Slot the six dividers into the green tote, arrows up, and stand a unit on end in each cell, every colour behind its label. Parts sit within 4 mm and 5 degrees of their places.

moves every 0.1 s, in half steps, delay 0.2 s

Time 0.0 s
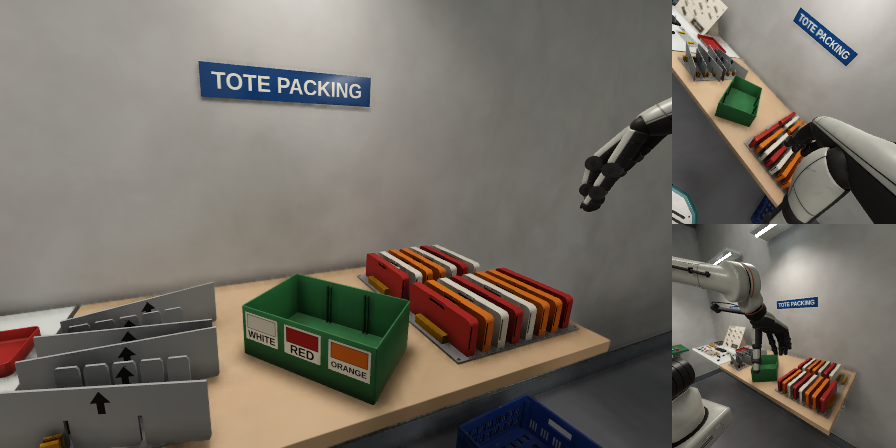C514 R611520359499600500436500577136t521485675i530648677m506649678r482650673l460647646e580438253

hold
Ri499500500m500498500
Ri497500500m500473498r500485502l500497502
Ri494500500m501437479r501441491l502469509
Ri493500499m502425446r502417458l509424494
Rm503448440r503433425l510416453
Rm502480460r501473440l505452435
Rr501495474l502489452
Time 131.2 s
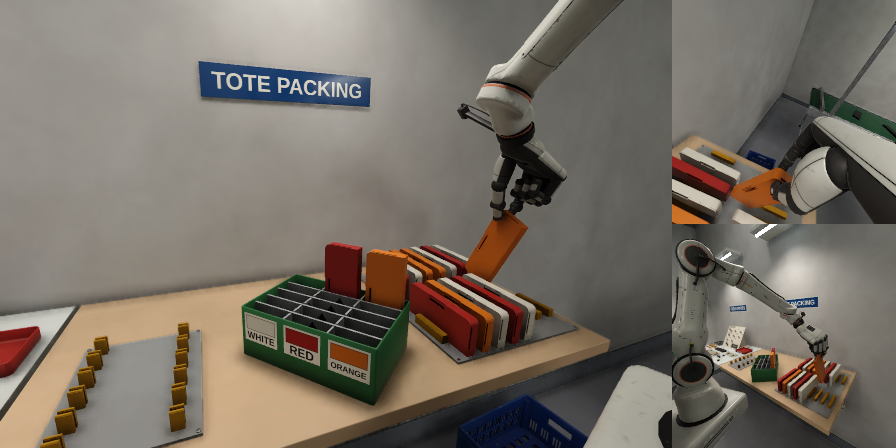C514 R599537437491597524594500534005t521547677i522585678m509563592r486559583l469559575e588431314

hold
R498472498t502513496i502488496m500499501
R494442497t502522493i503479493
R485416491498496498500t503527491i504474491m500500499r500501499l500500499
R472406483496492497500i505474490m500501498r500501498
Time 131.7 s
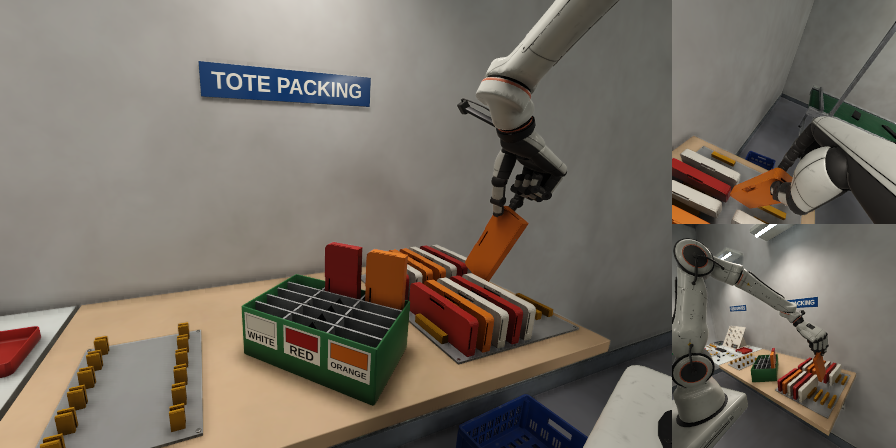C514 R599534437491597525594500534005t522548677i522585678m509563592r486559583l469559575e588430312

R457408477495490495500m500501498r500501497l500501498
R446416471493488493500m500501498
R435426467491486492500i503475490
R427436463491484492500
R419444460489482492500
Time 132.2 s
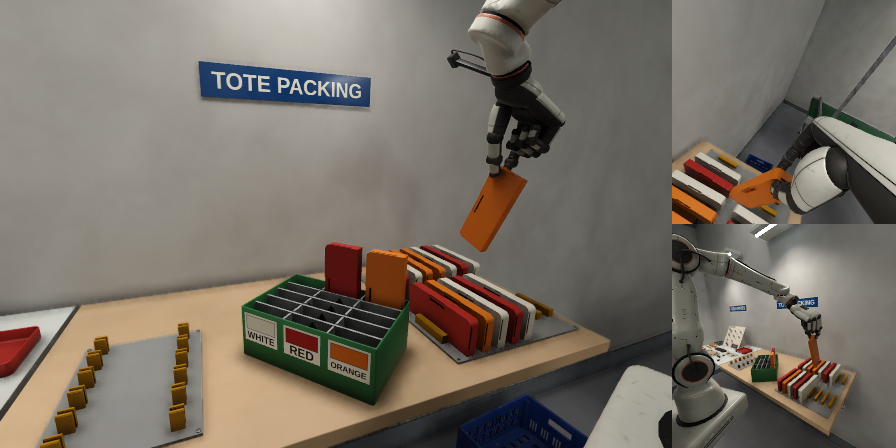C514 R590510432494598521591497541004t521548677i524584678m509564590r486561580l469559573e589429302

R416452456489480492500
R412460455487478492500
R412466455487478492500
R410472455487480492500
R409476452487480492500
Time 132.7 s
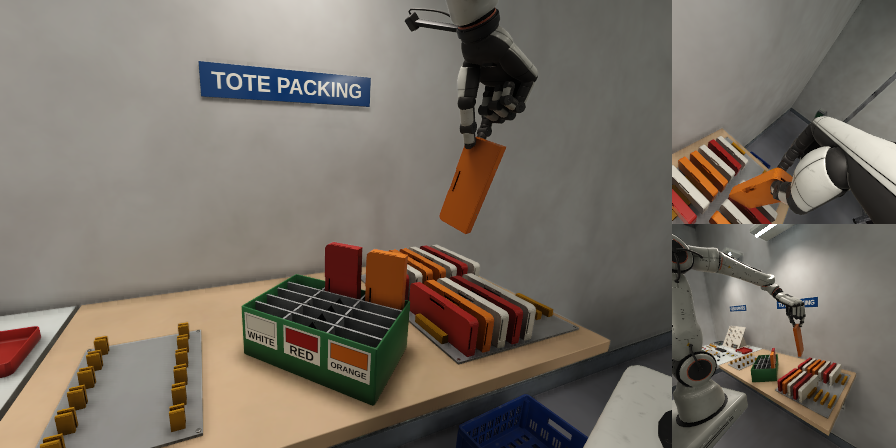C514 R568496420500599512582493556004t521548677i524584678m509564589r486561580l469560572e589429298

R406478454487478492500
R407482452487478492500
R409486452488478490500
R407488452488478490500t504526491r500501499
R407496452487480492500
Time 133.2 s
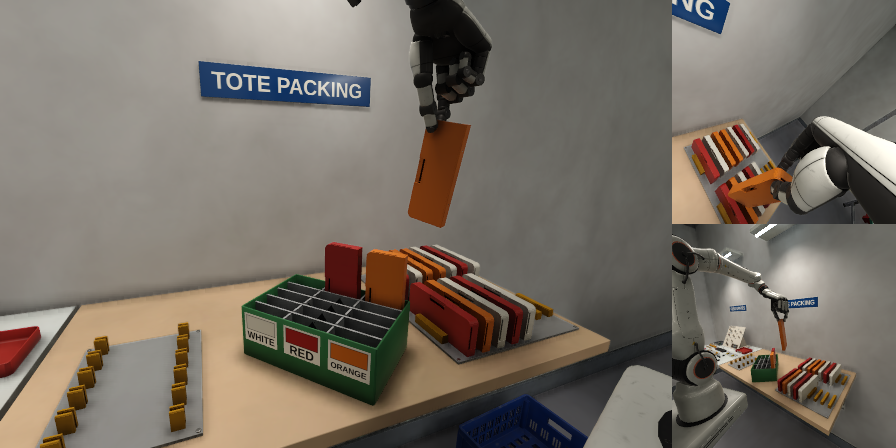C514 R546490409507600503571493570004t521548677i524584678m509564589r486561580l469560572e587429300

R409506452487480492500
R422522458489482492500
R440534470491486494500
R466542482494492499500
R487540492498496502500
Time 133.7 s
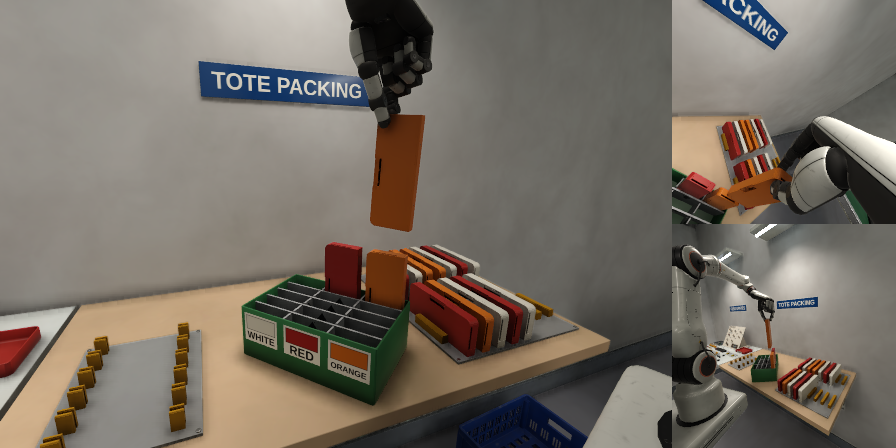C514 R520490394518598495554494584004t522548677i524584678m509564589r486561579l469560572e578430305

R498524498
hold
hold
hold
hold
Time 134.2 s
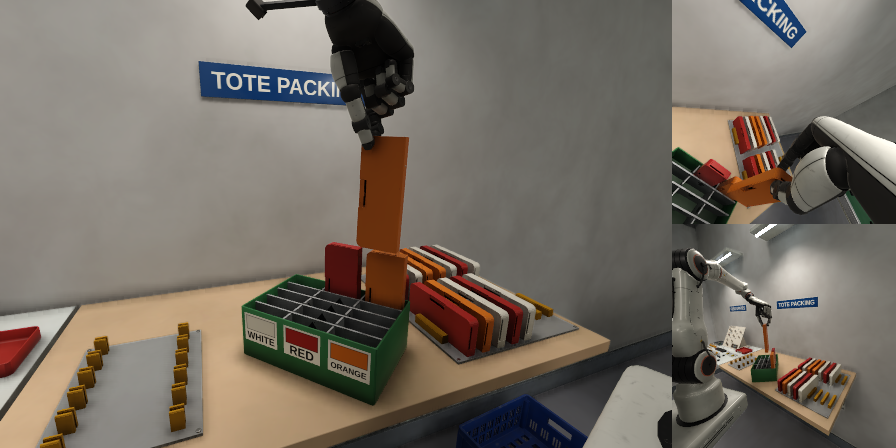C514 R515498392520598493551496586004t522548677i524584678m509564589r486561579l469560572e575431306

hold
R504498499t505526490
hold
R504498499
hold
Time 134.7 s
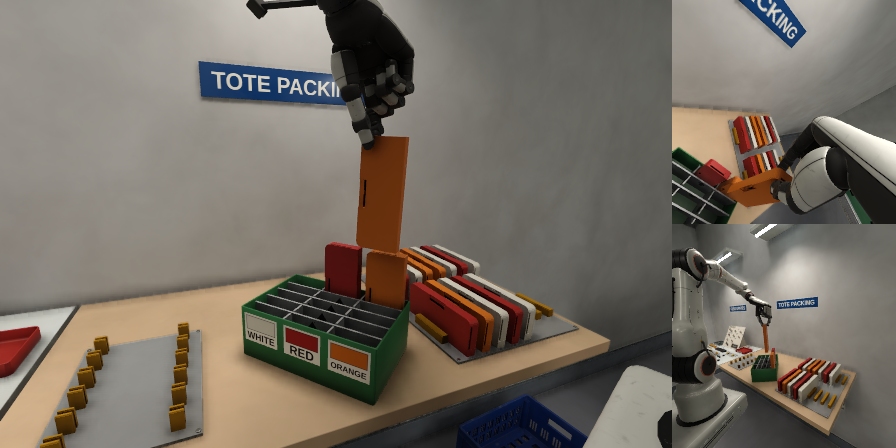C514 R515498392519598493551496586004t522548677i524584678m509564589r486561579l469560572e575431306

hold
R499514494501498496500
R496530487503496492500
R494538487506496491500
R498540489505496493500t502526491
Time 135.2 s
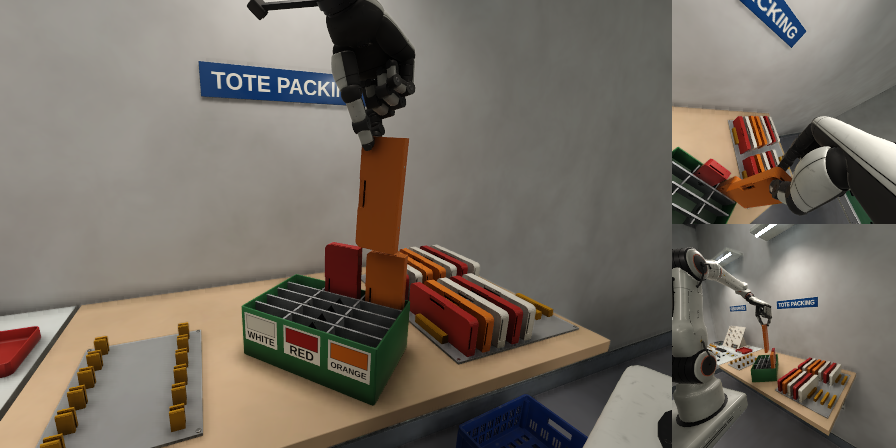C514 R515499391520598494550495586004t524548676i524584678m509564589r486561579l469560572e575431306

R499556492
R503570496500500498500
R502574498
R502564500
R502548500
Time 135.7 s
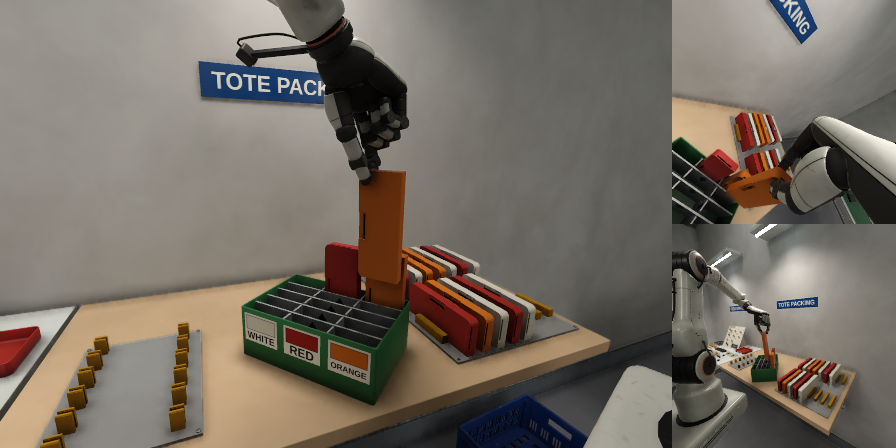C514 R515514389526597497548489587004t524548676i524584678m509564589r486561579l469560572e572431307

R504534499
R504524499
R502520498
R502512500
R502504500
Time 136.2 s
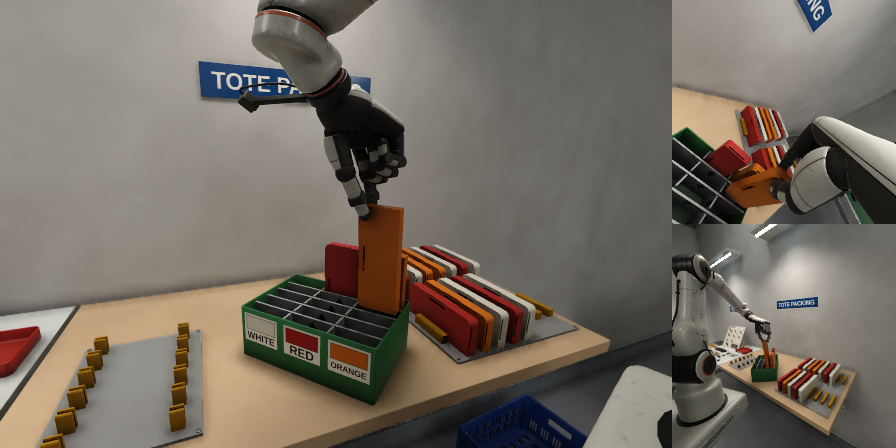C514 R515527389526596497548489587004t524548676i524584678m509564589r486561579l469560572e569432309

hold
hold
hold
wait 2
R502512498
R502524498500498500500
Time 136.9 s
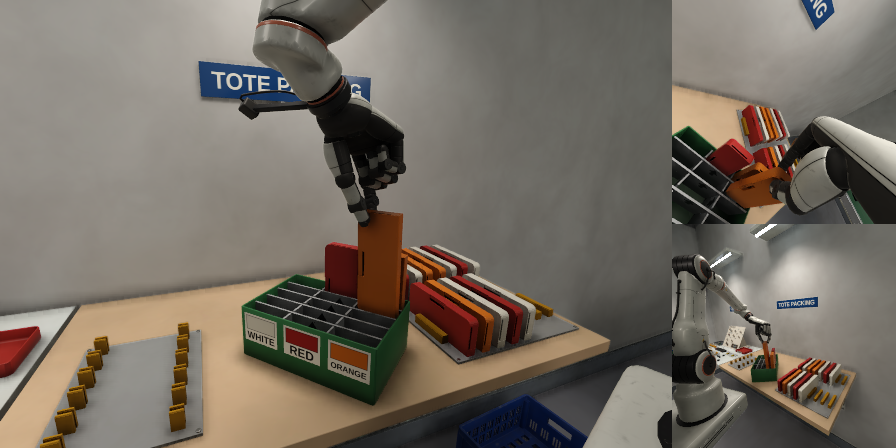C514 R515529389526597497548489587004t524548676i524584678m509564589r486561579l469560572e569432309

R502528498
R500522500502498502500
R500512500
R502502498
hold
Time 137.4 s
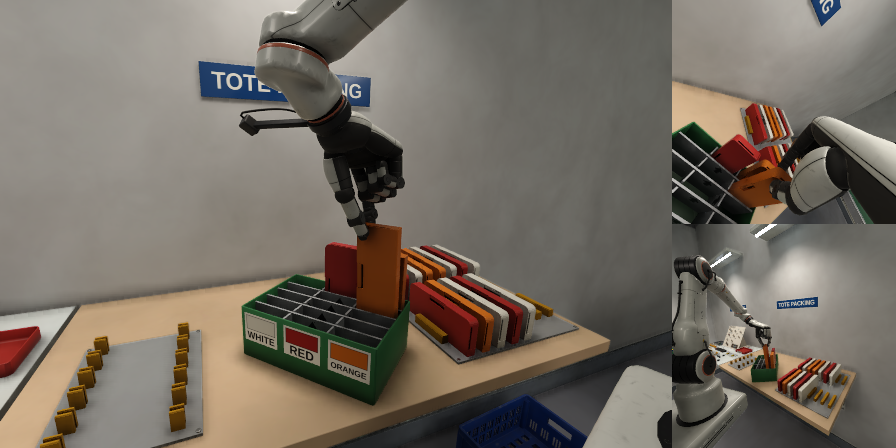C514 R514535389525597498547489588004t524548676i524584678m509564589r486561579l469560572e567433310

Rt501525492i503474490
hold
hold
R502518500500498500500
R502536500
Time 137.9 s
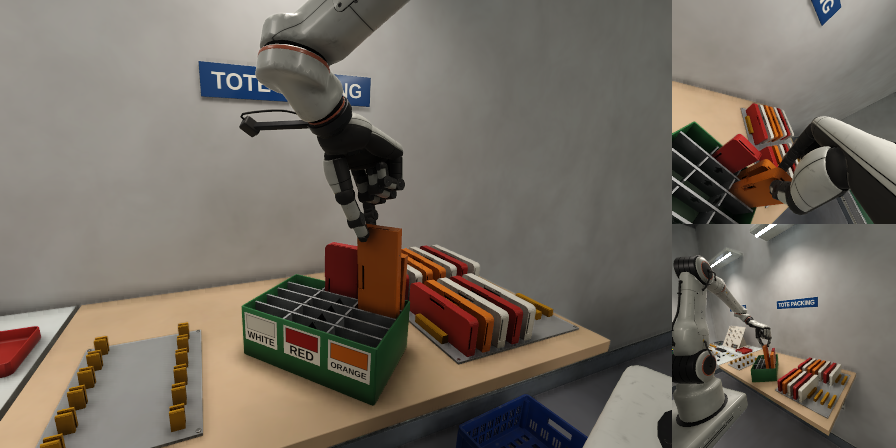C514 R514536389525597498547489588004t523548677i522584678m509564589r486561579l469560572e567433310

R504542501
R504540501
R502534498
R502528498
R502520498
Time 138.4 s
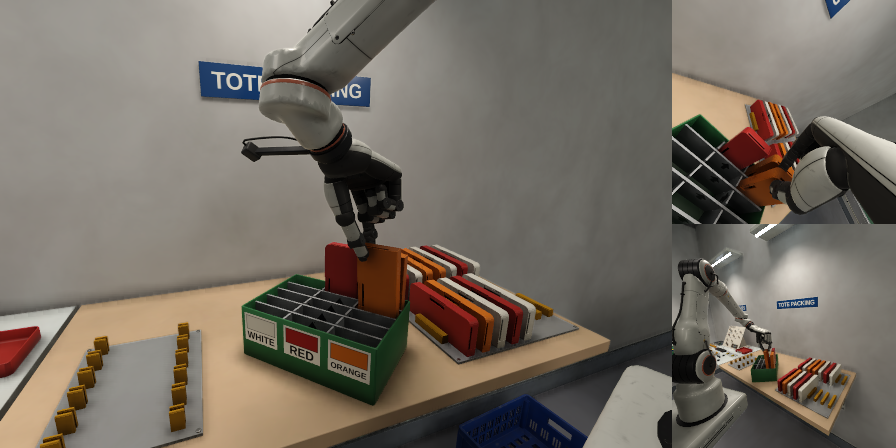C514 R515546389526597498546489588004t523548677i522584678m509564589r486561579l469560572e564434312

R502514500
R502508500
R502504498
R502500498
hold
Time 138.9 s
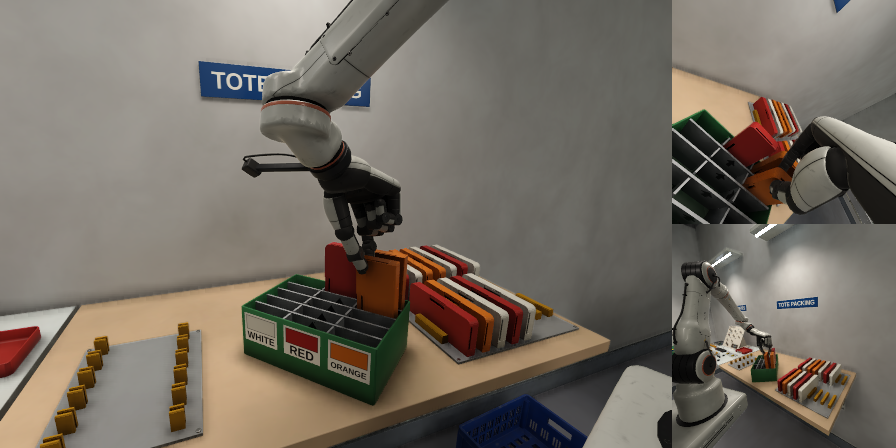C514 R514550389525597499546489588004t523548677i522584678m509564589r486561579l469560572e562435313

hold
R502500498t500513496i502487496
Rt501500500i500499500
R501500496t500499500i500501500
Rt500499500i500501500
R502494498t500499500i500502500
R502486500t500498500i500502500
R504482503t500497499i499503499
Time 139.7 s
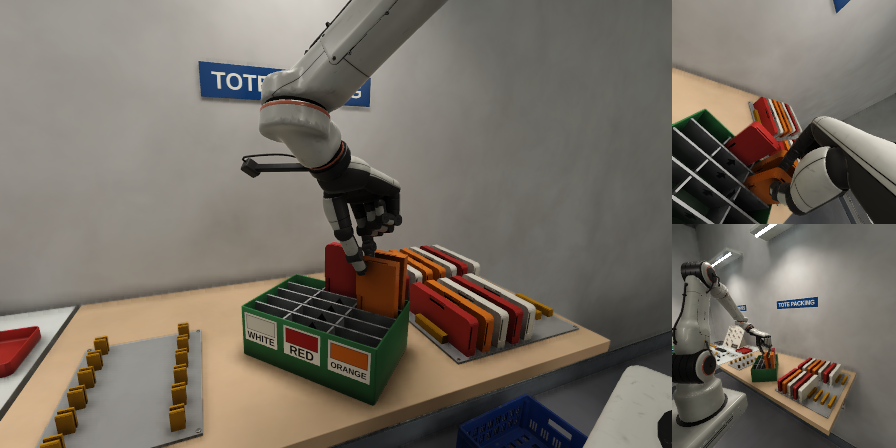C514 R514550389525597499546489588008t523546677i522586678m509564589r486561579l469560572e562435313

R505486505t500498500m500499502r500499501l500499501
R505490505t499499500m500497505r500498506l501497504
R505488505m500496508r500498505l502496506
R506470503m499499510r500498509l501498507
R510454502t499503500i500499501m499501511r500498510l501499508
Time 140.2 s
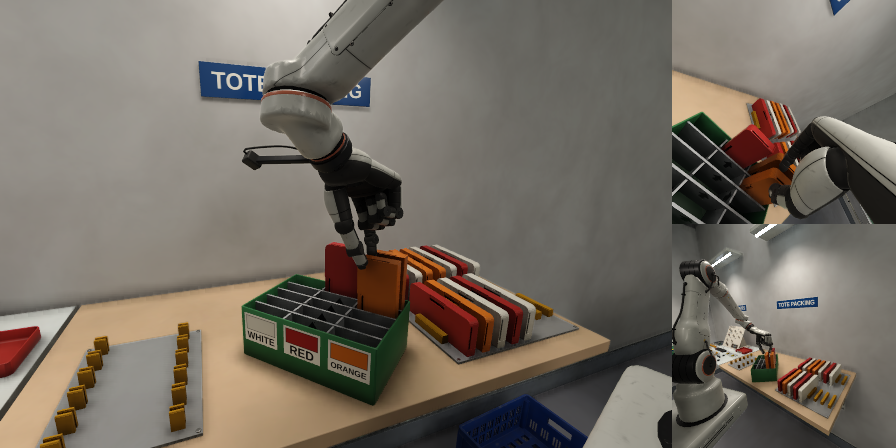C514 R515548389525597499546489588012t523543677i522589678m509563591r486560580l468559573e563435313

R532452503502506502500t499505500i500497501
R556458507501514504500i501495500
R581470512501520506500t500504499i500495499
R599482517503522507500t501509497i501490497m500500497r500500497l500501498
R609490516505524507500t500501499i500498499m500501500r499500500l500501500
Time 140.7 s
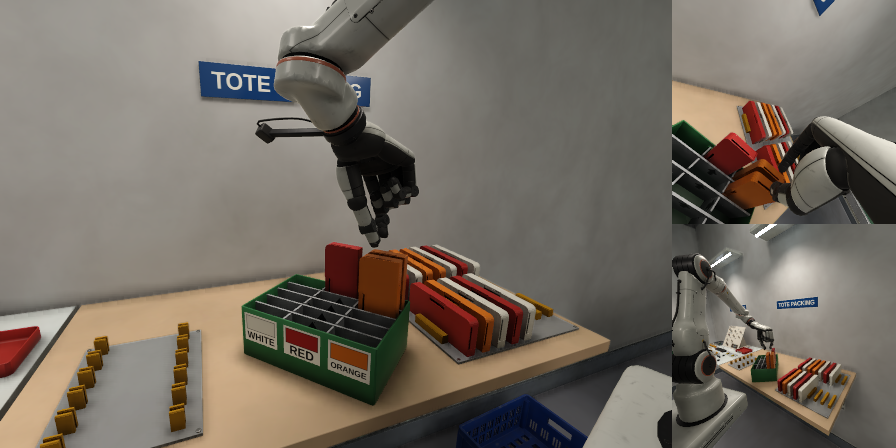C514 R521537391523597498550490586006t521547677i522587679m509561605r486557594l470555584e571432309

R609496516505526507500t500503499i500496499m500500498r500500498l500500499
R609502516505526505500t500506499i501494499m500500495r500500496l501501496
R609506516505526505500t501510497i502490497m500500495l501501496
R607508516505526505500t501507498m500500495r500500496l501501496
R607512516503524505500t499491503i498509503m500499505r500500503l500499502
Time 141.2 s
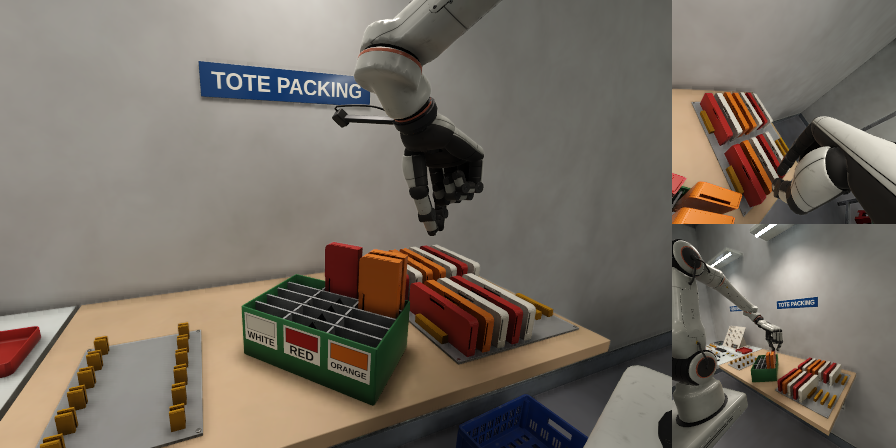C514 R549535395515599497569492572000t522554675i523579676m509562602r486557591l470556582e584429302

R607520516503524505500m500500507r500501505l500499502
R605526516505524505500l500500504
R599534515505524505500r500500502l500500503
R595544514505524505500
R587560513506522503500
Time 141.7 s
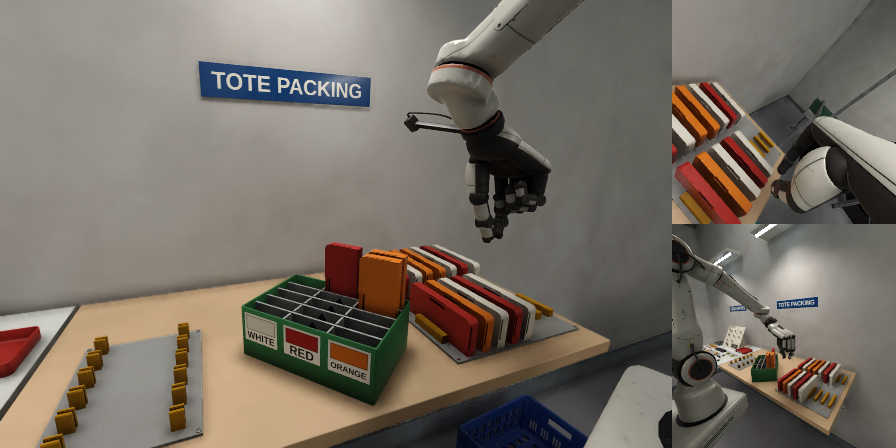C514 R577540400506600497585496553002t521549677i522584678m509562605r486558593l470556582e589429298

R575572511504518501500l501499501
R556584507504514501500
R537590506504510501500
R520580501
R506556501
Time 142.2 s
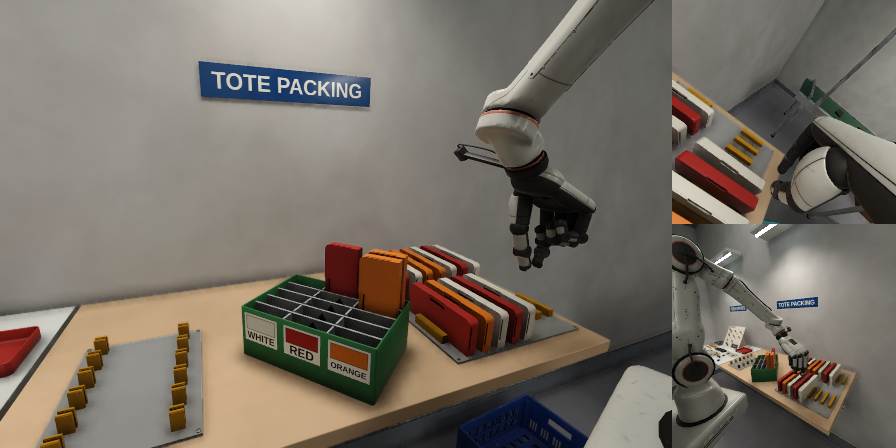C514 R599557403500600499593500537003t521548677i522584679m509562605r486557594l470555585e588429307

R500530500
hold
hold
hold
hold
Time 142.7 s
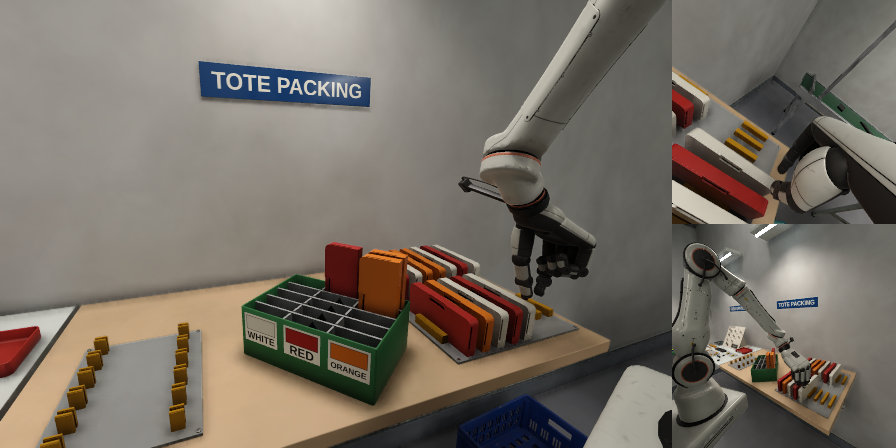C514 R602570404501600500594499535004t521548677i522584679m509562605r486557594l470555585e586431317

hold
hold
R498500500
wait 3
R500514500500502500500t500496500i499504500
R500528500500504500500
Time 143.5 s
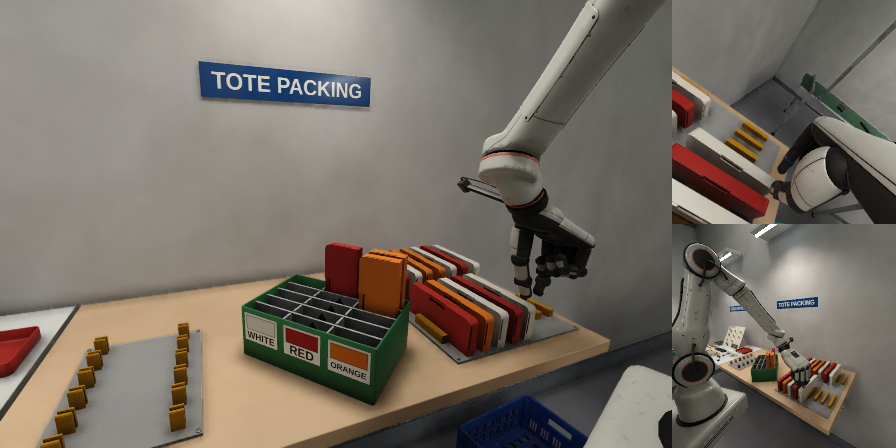C514 R601570404501600500594499535004t521548677i522584679m509562605r486557594l470555585e586432318

R500532500
R500526500502502500500i500502500
R500522498
R500522498
R500520500
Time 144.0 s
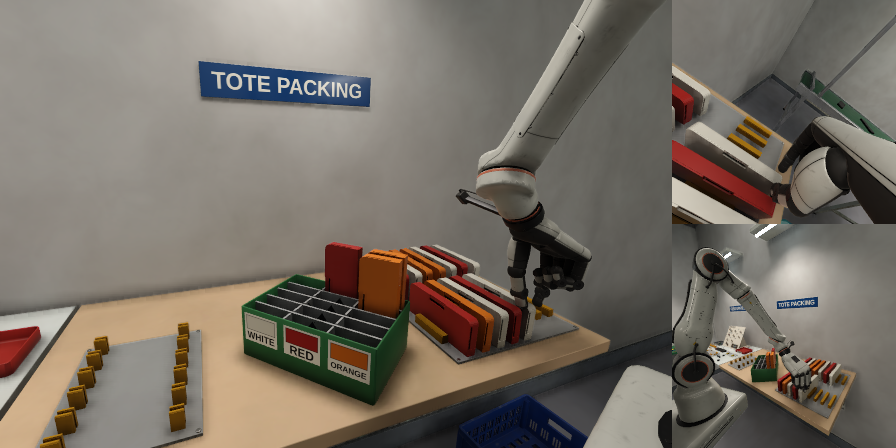C514 R601576404501600501594499533009t521545677i522588678m509562606r486557594l470555585e584433323

R500516500
R500508498
hold
hold
Rt500504500i500496500
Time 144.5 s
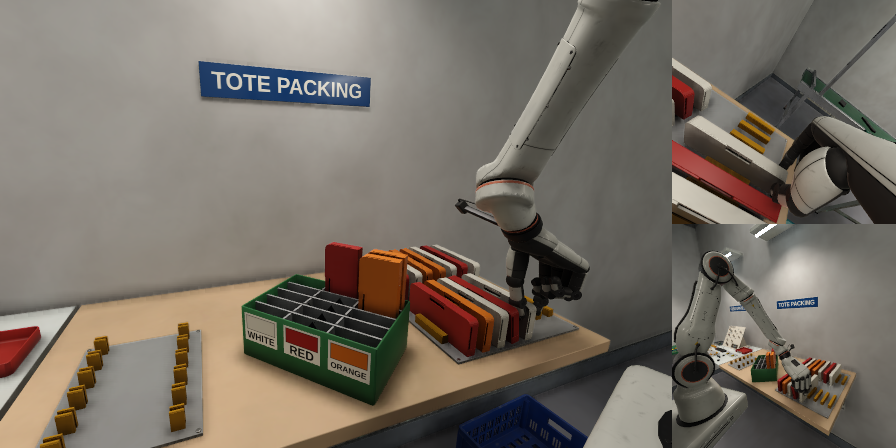C514 R601581404501600501595499532009t521545677i522588678m509562606r486557594l470555585e584435327

Rt500506500i500494500
Rt500506500i500494500
Rt501503499i501497499
Rt501507497i501493497m500500497r500500497l500501497
Rm500499495r500500496l501500496
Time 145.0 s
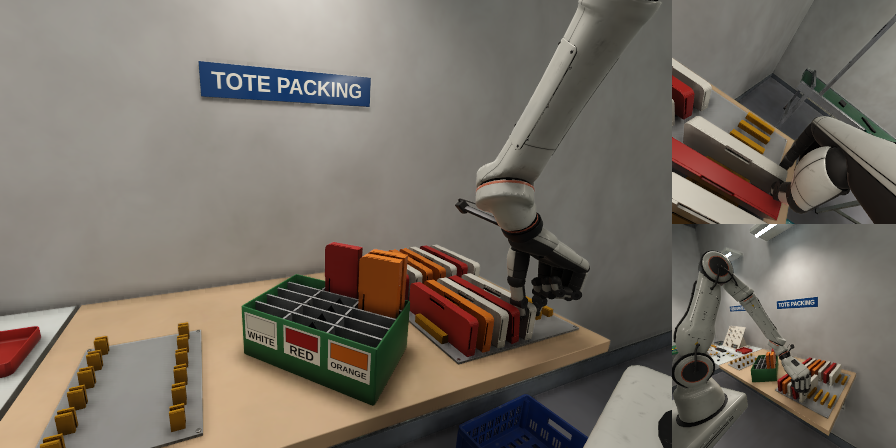C514 R601581404501600501595499533005t521547678i522585679m509562605r486557594l470555585e584435327

Rt501508498i501492498r500500496l501501496
Rm500500495r500500496l501501496
R500494500m500500495r500500496
R500470500504500501500i501493498m500500496r499501496l500501497
R500442502508500503500m500500496r499501496l500501497
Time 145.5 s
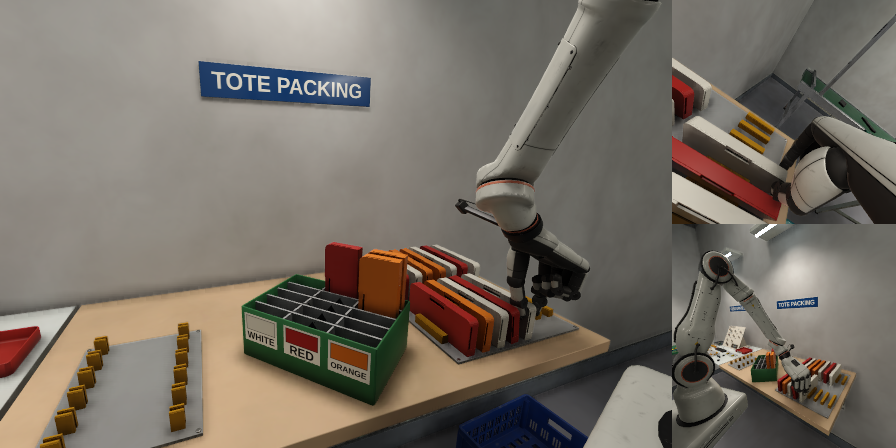C514 R601581404501600501595499533005t521547677i522584678m509562599r486557588l470557579e584435327

R496422512512500504500m500500496l500501497
R492412525513500504500m500501496r500502498l500501498
R485414542515500507500
R479426555515500507500
R474442571513500504500
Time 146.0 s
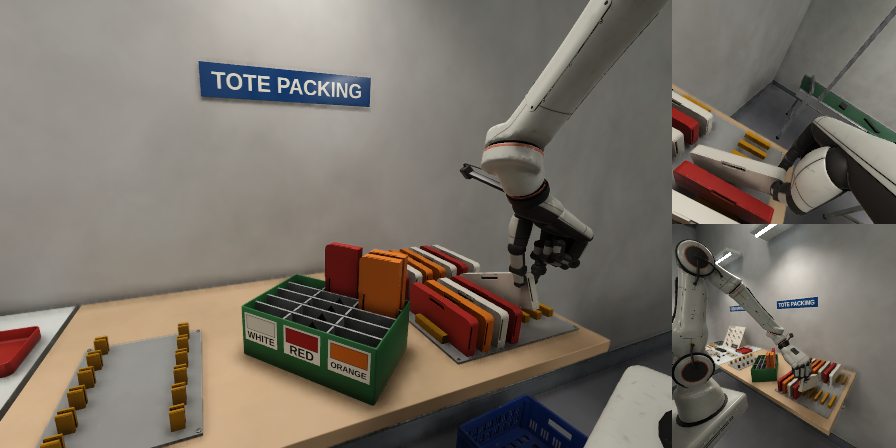C514 R599563408498599511595499533005t521547677i522584678m509563593r486559583l469558575e586431313

R471454578513500504500
R474468573513500504500
R478472561512498504500
R485458540
R492442521
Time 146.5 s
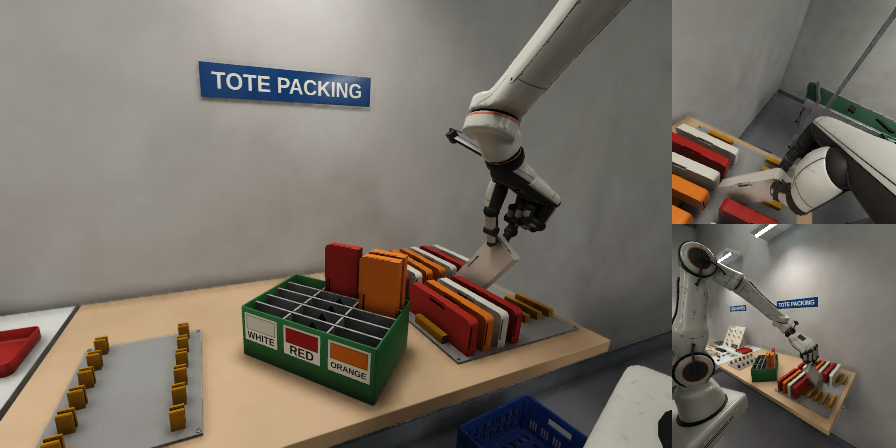C514 R592550428494597523595499532005t521547677i522584678m509563592r486559583l469558575e586431314

R497438508504500501500
R497446504
R500468500
hold
hold
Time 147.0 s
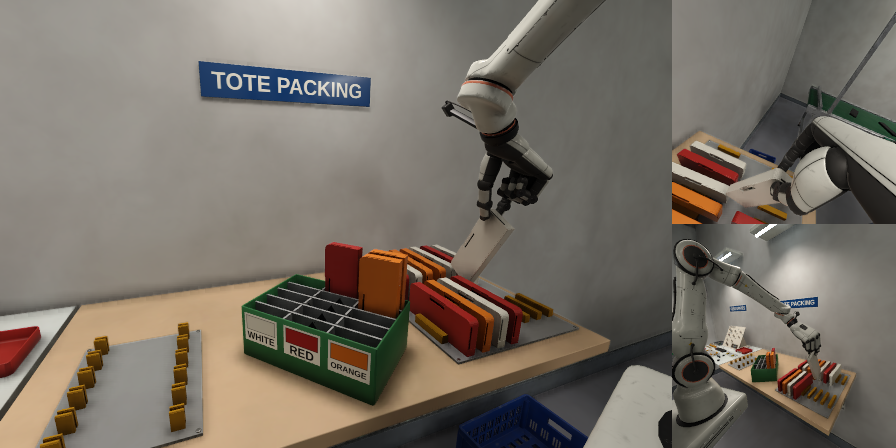C514 R590536434493596525594499533005t521547677i522584678m509563592r486559583l469558575e586430312

hold
R498472500t501511497i501491497
R492440499t502519494i503483494m500500501
R478416496498496500500t503528491i504475491m499500500r499501499
R464408494496492497500t503528490i504474490m500500498r499501498l500500499
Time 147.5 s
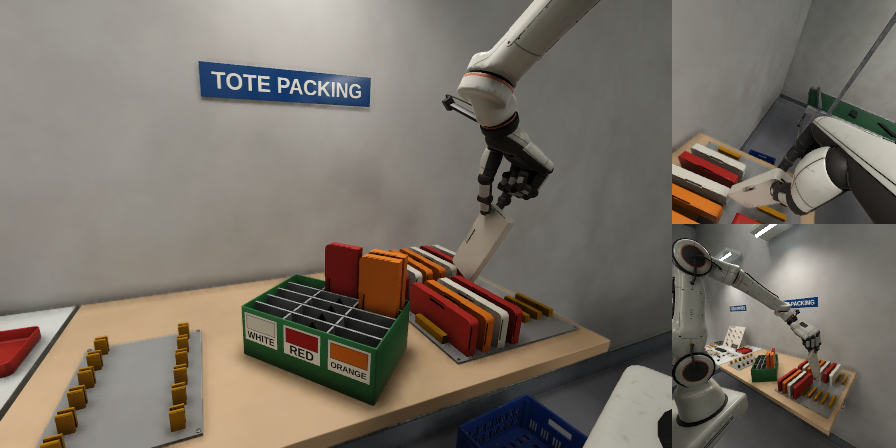C514 R590532434493596525594499533005t521547677i522584678m509563592r486559583l469558575e587430311

R446410495495490495500l500501498
R432418493493488495500m500501498r500501498
R420428493491486492500i505473490m500501498r500501498
R414438492491486492500
R408450491491484492500
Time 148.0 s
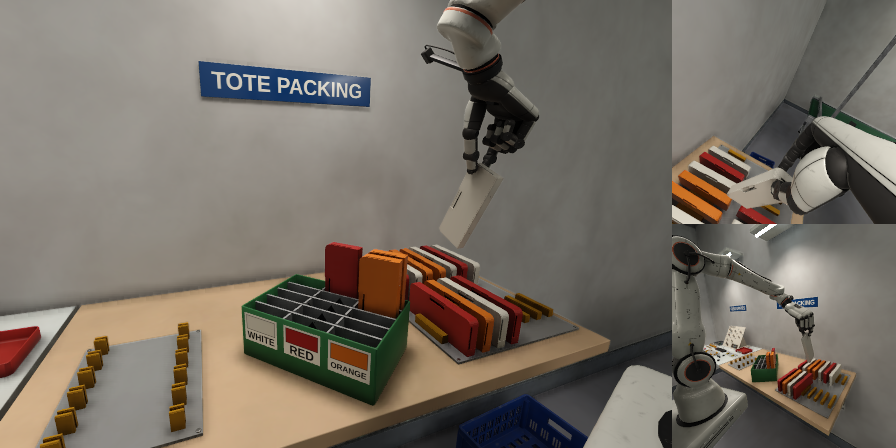C514 R576509432495598520591497541004t521549676i522584678m509564590r485560580l469559573e587429305

R402456490491482492500
R400460489491482494500
R398466489489482494500
R396472489489480492500
R394476490489480492500
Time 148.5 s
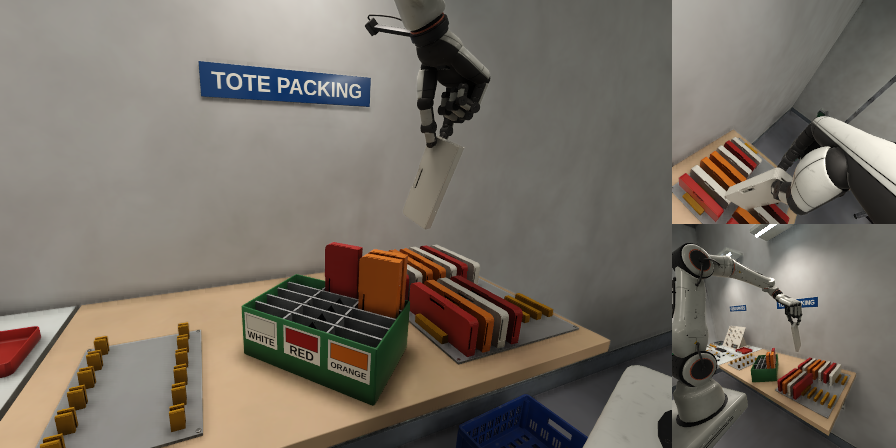C514 R551496429500599512584493554004t521549676i523584679m509564589r486561580l469560573e581430311

R394478488491482492500
R396480489491482492500
R396482489489480492500t504526491
R396484489489480494500
R394488488491482494500
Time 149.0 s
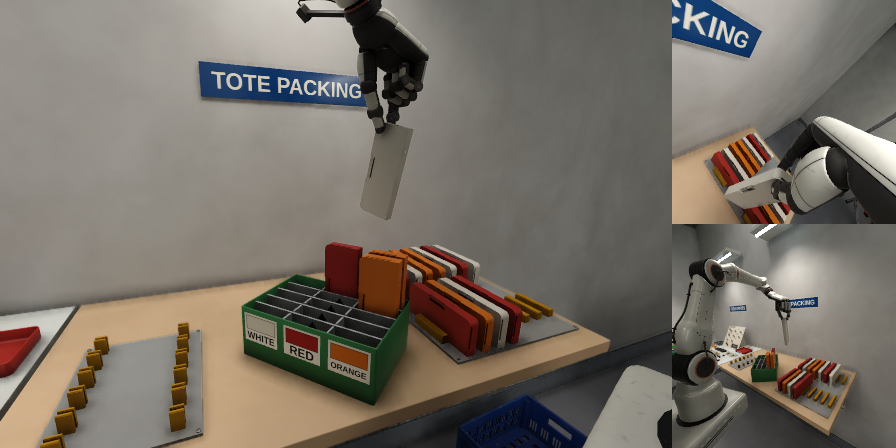C514 R522490425508600503572492569004t521549676i523584679m509564589r486561580l469560573e568435320

R394492488491482492500
R399498487491482492500
R403504488491482494500
R415518490491484494500
R428532492493486495500
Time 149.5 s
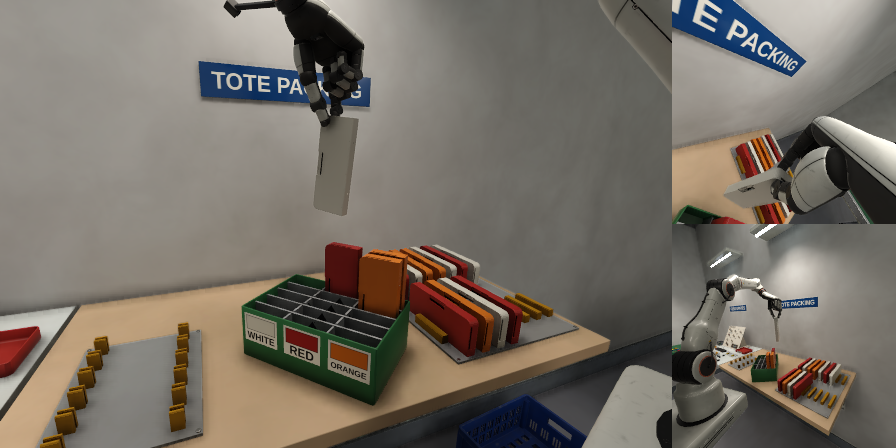C514 R494487422516599496559493580004t521549676i523584679m509564589r486561580l469560573e549447331

R454538496496492497500
R480538499498496500500
R496524499
R502508500
hold
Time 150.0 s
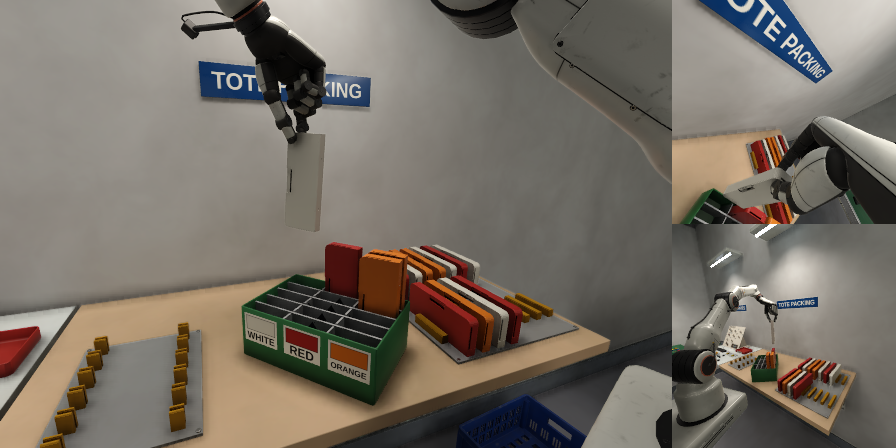C514 R480497420521597493552495586004t521549676i524584679m509564589r486561580l469560573e535460336

hold
Rt505527491
hold
hold
hold
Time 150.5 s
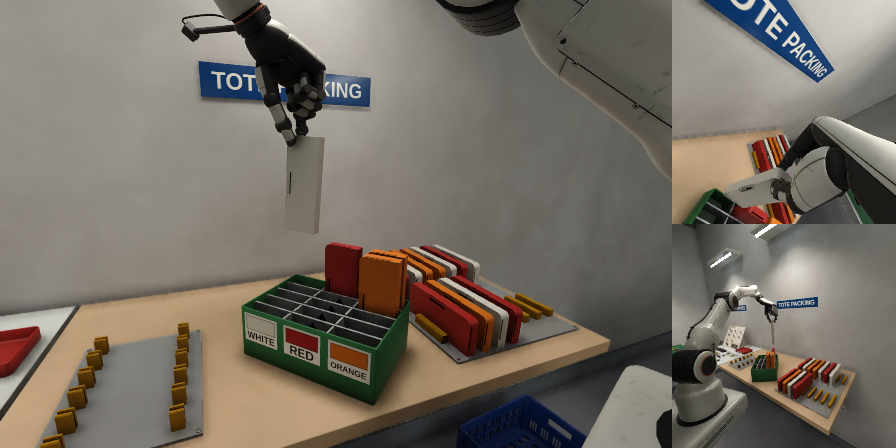C514 R479497420520598493552496586004t522549677i524584679m509564589r486561580l469560573e536459336

R504496499
R507496497
hold
hold
hold
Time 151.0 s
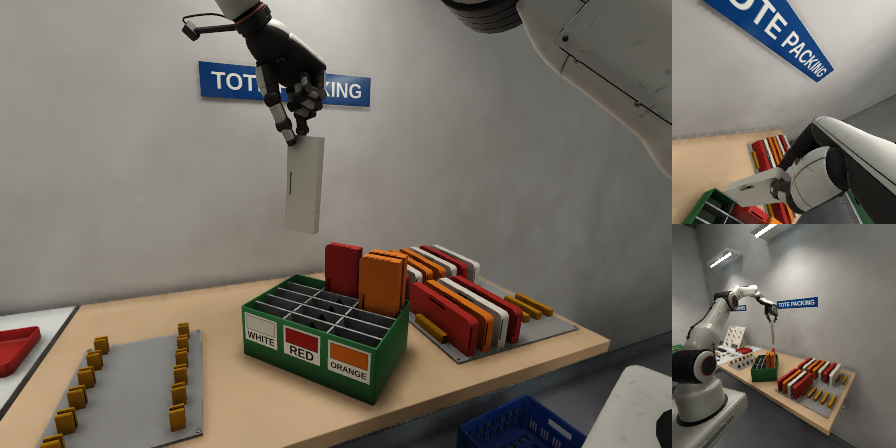C514 R480497420520598493552496586004t523549677i524584679m509564589r486561580l469560573e536459335

R504514501497498495500
R504528499495498491500
R502536500496498489500
R502536498497496491500
R504548499497498493500
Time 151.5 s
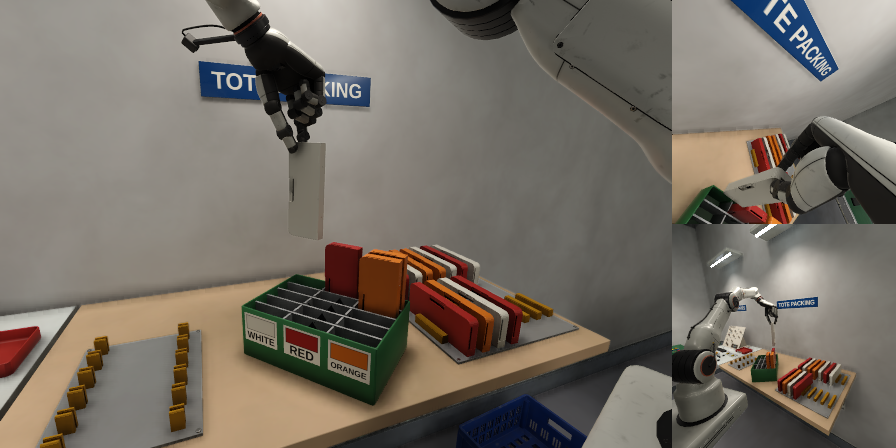C514 R480500420523597491551496586004t523549677i524584679m509564589r486561580l469560573e535460336

R504560499
R502568498
R502564498
R502552498
R504538501
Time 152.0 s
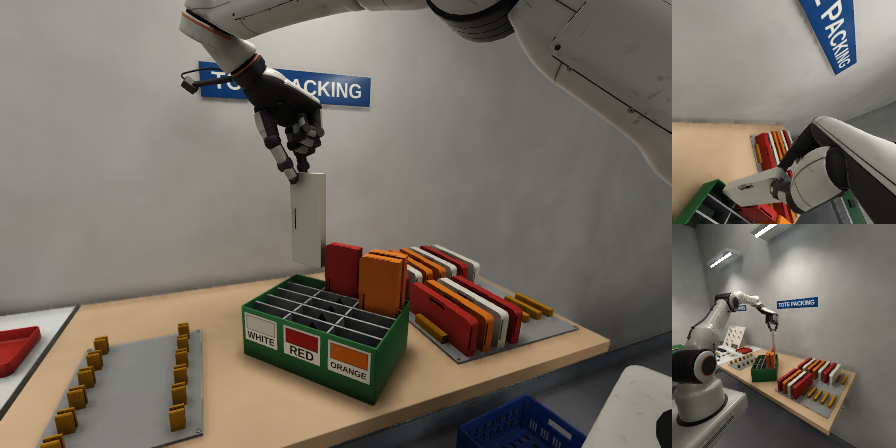C514 R480517420529595489549495587004t523549677i524584679m509564589r486561580l469560573e534461336

R504528501
R502524498
R502520498
R502516498
R502508500
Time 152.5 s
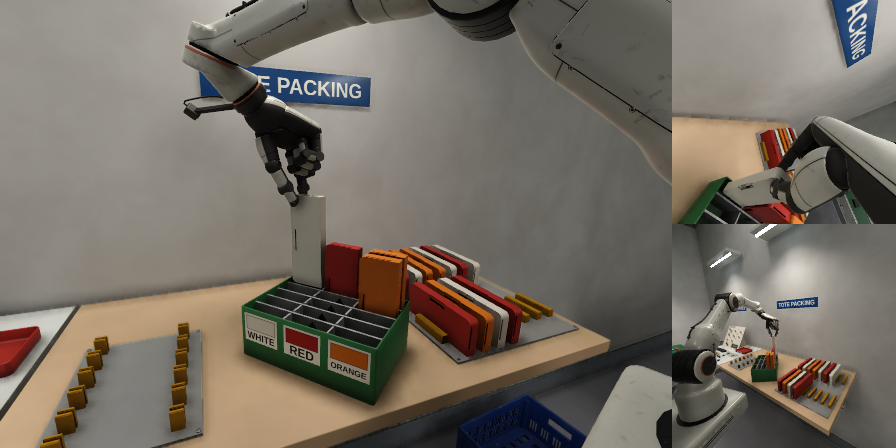C514 R480527420529595490549495587004t523549677i524584679m509564589r486561580l469560573e535461336

R502502500
R504500499
hold
hold
hold
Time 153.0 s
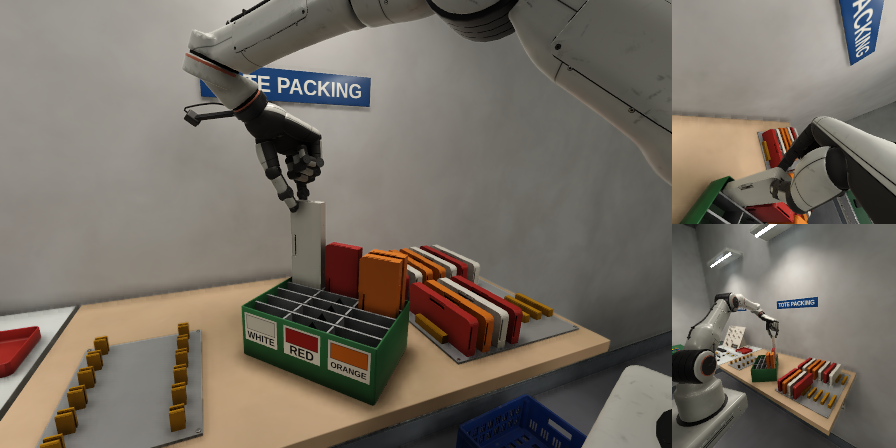C514 R480530420529595490549495587004t523549677i524584679m509564589r486561580l469560573e535461336

hold
R502508500500498502500
R502518498501498504500
R502520498501498504500
R502516498
R502508500
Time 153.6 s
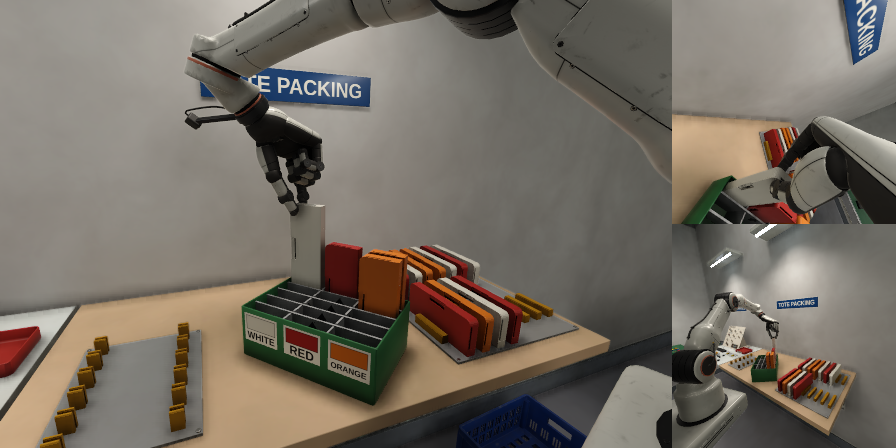C514 R480533420527596490549495587004t523549677i524584679m509564589r486561580l469560573e535460336

R502504500
hold
hold
hold
R502516498502500500500t502526491
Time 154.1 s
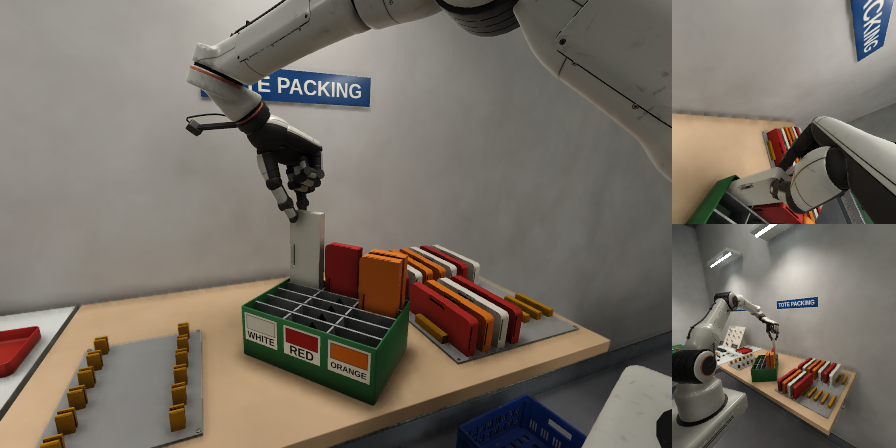C514 R480536420526596490548495587004t523549677i524584679m509564589r486561580l469560573e535460335

R502534500
R502542500
R502538500
R502534498
R502528498
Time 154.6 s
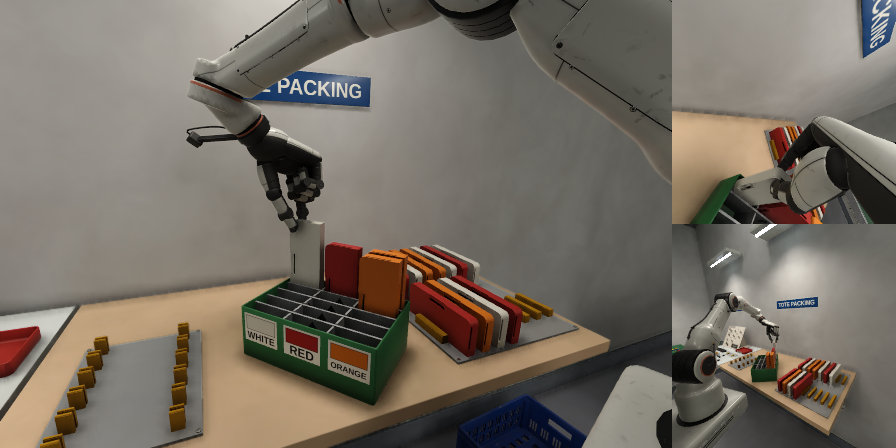C514 R480542420527596491548495587004t522549677i524584679m509564589r486561580l469560573e535461336

R504520499
R504512501
R502508500502500500500
R502504498
R502500498
